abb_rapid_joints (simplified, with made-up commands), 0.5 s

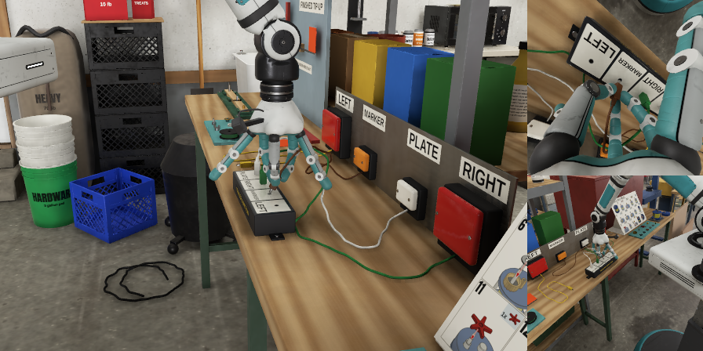R joints -22 49 96 0 35 -71, 579 207 76, 0 0 -100, -4 100 0, 15, tips 0 -10 146, 111 -36 131, 7 13 148, -12 18 147, -95 -31 144. Torso joints 846. Base. Camera 690 -724 413, -13 93 -34, 99 14 0
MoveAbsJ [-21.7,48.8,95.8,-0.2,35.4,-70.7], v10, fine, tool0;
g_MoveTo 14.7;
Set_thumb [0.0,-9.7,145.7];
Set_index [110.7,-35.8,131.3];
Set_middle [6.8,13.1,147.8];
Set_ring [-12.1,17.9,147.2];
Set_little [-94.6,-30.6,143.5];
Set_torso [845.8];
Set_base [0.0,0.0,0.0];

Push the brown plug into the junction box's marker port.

MoveAbsJ [-21.6,48.8,97.0,0.2,33.9,-71.0], v20, fine, tool0;
g_MoveTo 0.0;
Set_thumb [0.0,-1.1,140.8];
Set_index [110.5,-35.5,131.9];
Set_middle [2.0,-0.5,140.5];
Set_ring [-11.8,16.8,147.2];
Set_little [-98.2,-31.7,140.8];
